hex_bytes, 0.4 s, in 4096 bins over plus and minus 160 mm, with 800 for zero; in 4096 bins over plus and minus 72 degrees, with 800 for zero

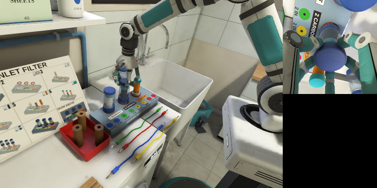R -21 433 716, 0 100 0, -28 0 96, 48, tips 0 -32 145, 31 -9 146, 19 26 146, -18 26 146, -30 -9 146. Base. Camera 599, 8 57 82, 99 -14 0

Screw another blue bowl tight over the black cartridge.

8028008077FB802D08CAE800800800800800800800800800800800800800800800800800800
